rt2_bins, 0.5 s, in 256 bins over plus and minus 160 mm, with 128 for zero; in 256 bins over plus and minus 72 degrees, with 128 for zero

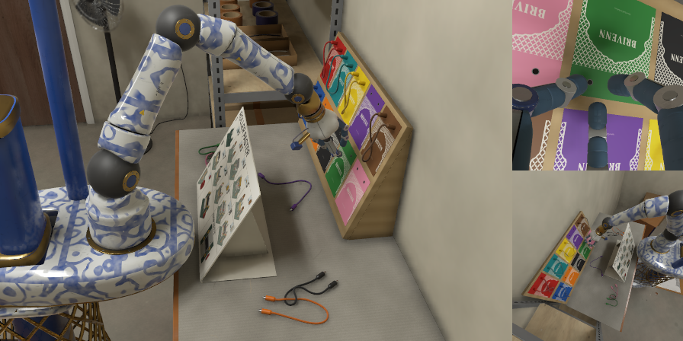R 686 215 200, 51 19 -84, 6 97 25, 22, tips 0 -19 146, 16 10 147, -16 9 146. Base. Camera 308 -948 963, 11 81 -57, 99 -13 -1

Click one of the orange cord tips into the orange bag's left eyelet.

0 116 126 130 128 128 128 216 128 128 128 128 128 128 128 128 128 130 29 128
